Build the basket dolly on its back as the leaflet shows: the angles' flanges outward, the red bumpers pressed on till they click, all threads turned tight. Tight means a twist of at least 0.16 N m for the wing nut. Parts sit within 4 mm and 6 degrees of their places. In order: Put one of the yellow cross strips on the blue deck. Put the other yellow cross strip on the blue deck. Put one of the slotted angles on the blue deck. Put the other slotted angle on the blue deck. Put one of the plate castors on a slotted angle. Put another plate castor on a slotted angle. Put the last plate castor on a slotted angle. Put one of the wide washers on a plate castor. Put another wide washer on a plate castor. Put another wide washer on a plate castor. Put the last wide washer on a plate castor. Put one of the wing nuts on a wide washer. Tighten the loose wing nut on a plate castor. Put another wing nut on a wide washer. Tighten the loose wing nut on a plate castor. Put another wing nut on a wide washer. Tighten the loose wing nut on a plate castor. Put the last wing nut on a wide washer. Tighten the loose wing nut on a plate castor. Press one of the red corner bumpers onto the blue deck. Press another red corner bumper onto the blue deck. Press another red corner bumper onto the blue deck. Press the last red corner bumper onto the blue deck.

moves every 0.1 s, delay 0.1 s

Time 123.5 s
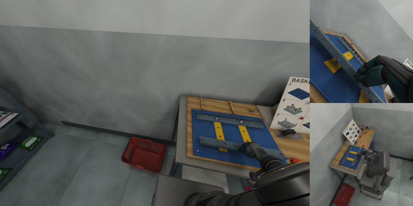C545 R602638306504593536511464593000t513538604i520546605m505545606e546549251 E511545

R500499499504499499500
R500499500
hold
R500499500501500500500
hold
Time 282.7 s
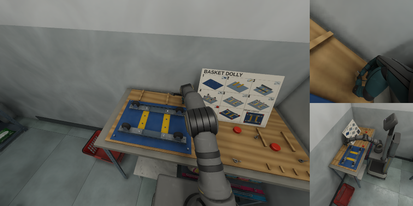C545 R551649401500600500544500590005t514526590i515550591m505537557e534576302 E511545

R465468499500468501500
R456469493500462501500
R453474485500458500500
R455479476499457500500
R460486467499456501500t501504499i501496498m500500499
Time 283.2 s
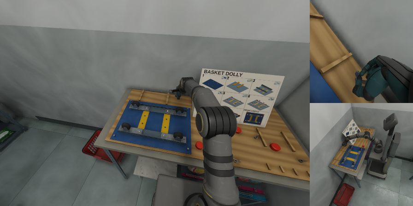C545 R536637399500600499499501600005t514526590i515550592m505537557e541569297 E511545

R466492460499456501500m500501498
R474500455499457501500t501505498i501495498m500500498
R480508454499460500500i501495497m500500498
R488517464498469501500m500500498
R494521478498480501500
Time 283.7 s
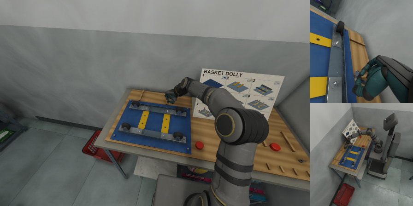C545 R521634382501600498438502578005t515526591i515549592m505537555e552563290 E511545

R499517490499490501500m500501498
Rt499504498i500496498m500501499
Rt499503499i500498499m500500501
R500500500499500500500m500499503
R500500500
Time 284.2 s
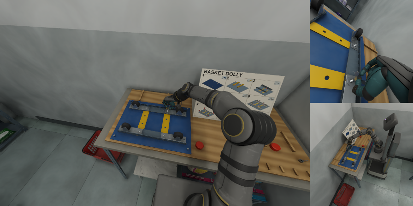C545 R520640376501600498424502565005t515526591i515549592m505538553e556564290 E511545

Rm500500502
R501501500
R501503500
R500506501501500499500
R500509501
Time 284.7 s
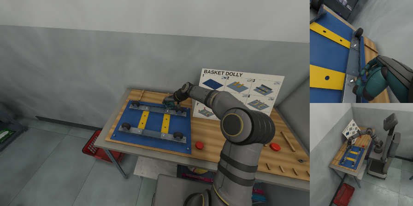C545 R519640376501600497424503565005t514526591i515550592m505537556e555565291 E511545

R500509500501500499500
R500509500
R500508500
R501506500
R501504500500504500500
